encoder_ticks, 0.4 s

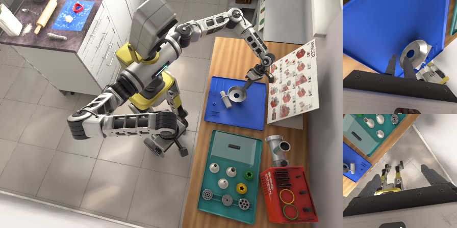R joints 148 42 -125 94 -49 97 -138, 404 -230 1259, 0 0 -100, 0 -100 0, 110. L joints 77 72 -99 81 -62 73 -14, 401 376 911, -12 -46 -88, -22 -85 47, 20. Torso joints 475. Base. Camera 627 -367 2076, -35 25 -90, 73 68 -9
3737,2522,626,3121,1487,3147,474,110,2921,2865,927,2975,1347,2881,1888,20,475,0,0,2048

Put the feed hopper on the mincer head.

3737,2522,626,3121,1487,3147,474,110,2898,2854,922,2981,1345,2847,1890,20,475,0,0,2048
